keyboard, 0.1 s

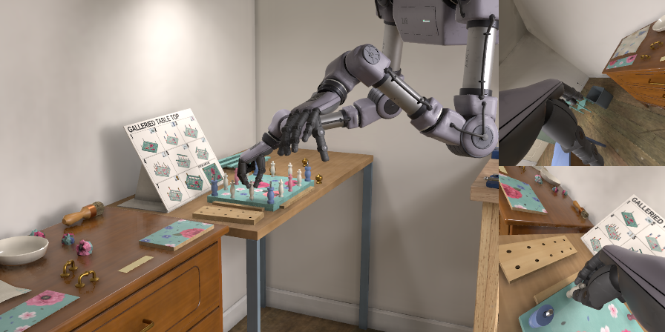R 1 527 1992, -3 100 -1, -100 -3 -5, 7, tips 15 34 125, 21 56 126, 5 56 125, -12 42 56, -28 40 51. L 115 288 1339, -4 93 -35, 77 26 58, 96, tips 15 12 123, 26 -105 124, 5 -106 125, -16 -106 122, -40 -102 103. Base. Camera 604, 0 23 97, 100 1 0

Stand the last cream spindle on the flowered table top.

R> f2 x7
